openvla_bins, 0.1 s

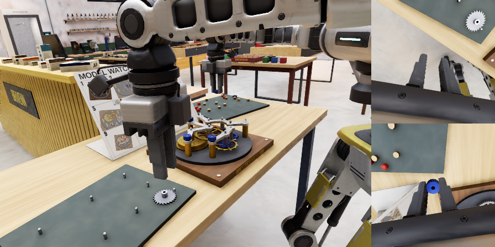R 127 -136 982, 7 93 36, 74 19 -64, 20. L -32 67 383, 7 93 36, 39 -36 85, 22. Base. Camera 363, -7 -93 -36

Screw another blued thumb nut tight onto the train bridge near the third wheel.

124 131 121 127 114 123 1 128 128 128 128 128 128 51 128 128 128
